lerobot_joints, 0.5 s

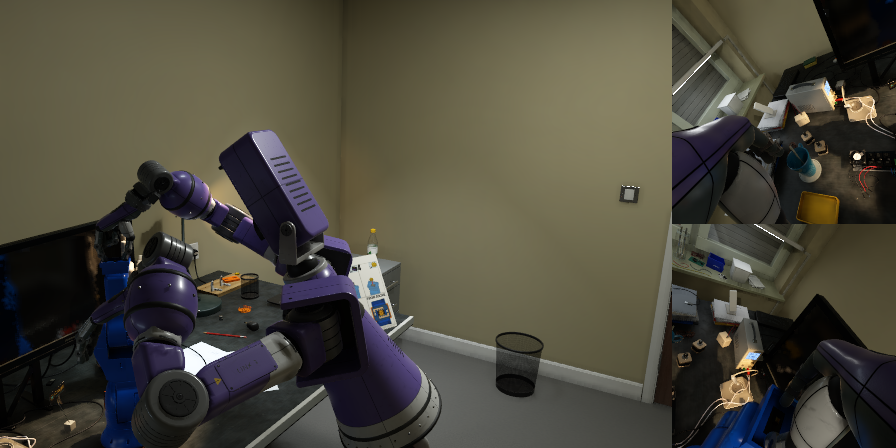R joints 129 48 -67 95 81 -92 34, 547 -190 500, 1 0 -100, 97 22 1, 18, tips 15 25 124, 15 70 125, 6 45 63, -11 43 56. L joints 104 49 -42 131 72 -114 65, 431 172 422, 0 0 -100, -100 0 0, 96, tips 15 12 123, 21 -106 124, 4 -106 125, -13 -107 122. Torso joints 441. Base. Camera 90 1159 908, -7 -97 -23, -100 6 1
{"right_j1.pos": 129.2, "right_j2.pos": 47.6, "right_j3.pos": -66.6, "right_j4.pos": 95.1, "right_j5.pos": 81.0, "right_j6.pos": -91.9, "right_j7.pos": 33.6, "right_grip.pos": 19, "right_thumb_x.pos": 15.2, "right_thumb_y.pos": 24.5, "right_thumb_z.pos": 123.7, "right_index_x.pos": 14.8, "right_index_y.pos": 70.0, "right_index_z.pos": 125.5, "right_middle_x.pos": 6.4, "right_middle_y.pos": 44.6, "right_middle_z.pos": 63.1, "right_ring_x.pos": -10.7, "right_ring_y.pos": 43.4, "right_ring_z.pos": 55.6, "left_j1.pos": 104.4, "left_j2.pos": 49.4, "left_j3.pos": -42.3, "left_j4.pos": 130.6, "left_j5.pos": 71.9, "left_j6.pos": -113.9, "left_j7.pos": 64.7, "left_grip.pos": 100, "left_thumb_x.pos": 15.1, "left_thumb_y.pos": 12.0, "left_thumb_z.pos": 123.1, "left_index_x.pos": 21.1, "left_index_y.pos": -105.7, "left_index_z.pos": 124.2, "left_middle_x.pos": 4.0, "left_middle_y.pos": -106.2, "left_middle_z.pos": 125.3, "left_ring_x.pos": -12.5, "left_ring_y.pos": -106.9, "left_ring_z.pos": 121.5, "t1.pos": 440.8, "forward.pos": 0.0, "left.pos": 0.0, "turn_left.pos": 0.0}

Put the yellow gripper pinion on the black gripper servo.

{"right_j1.pos": 132.6, "right_j2.pos": 50.0, "right_j3.pos": -63.2, "right_j4.pos": 101.2, "right_j5.pos": 85.3, "right_j6.pos": -97.9, "right_j7.pos": 37.8, "right_grip.pos": 21, "right_thumb_x.pos": 15.3, "right_thumb_y.pos": 22.3, "right_thumb_z.pos": 124.5, "right_index_x.pos": 14.8, "right_index_y.pos": 70.8, "right_index_z.pos": 125.5, "right_middle_x.pos": 6.4, "right_middle_y.pos": 43.6, "right_middle_z.pos": 69.1, "right_ring_x.pos": -9.7, "right_ring_y.pos": 40.2, "right_ring_z.pos": 61.9, "left_j1.pos": 104.5, "left_j2.pos": 49.4, "left_j3.pos": -42.3, "left_j4.pos": 130.6, "left_j5.pos": 71.9, "left_j6.pos": -114.0, "left_j7.pos": 64.8, "left_grip.pos": 100, "left_thumb_x.pos": 15.1, "left_thumb_y.pos": 12.0, "left_thumb_z.pos": 123.1, "left_index_x.pos": 21.1, "left_index_y.pos": -105.7, "left_index_z.pos": 124.2, "left_middle_x.pos": 4.0, "left_middle_y.pos": -106.2, "left_middle_z.pos": 125.3, "left_ring_x.pos": -12.5, "left_ring_y.pos": -106.9, "left_ring_z.pos": 121.5, "t1.pos": 440.9, "forward.pos": -0.1, "left.pos": -0.2, "turn_left.pos": 0.0}
